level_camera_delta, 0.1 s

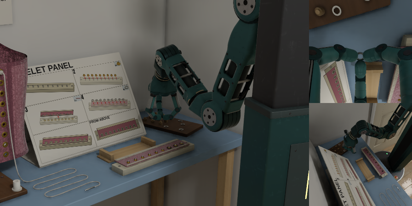R 38 574 1636, 0 100 1, 19 1 -98, 10, tips 0 -14 137, 12 7 137, -11 6 136. Base. Camera 1391, 1 30 95, 100 -3 0

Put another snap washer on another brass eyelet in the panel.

R495501440499481500490t500506496i492494494m507496495 B500500500
